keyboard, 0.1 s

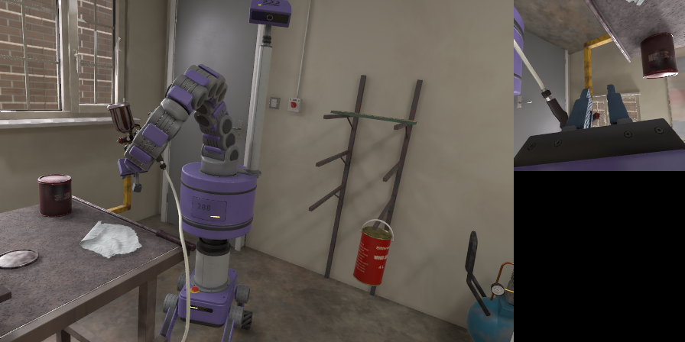R -434 362 1188, -45 53 72, -81 11 -58, 28. Base. Camera 1351, 3 24 97, 99 -11 0

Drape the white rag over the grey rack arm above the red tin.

> d3 f8 s13 k3 l2 z5
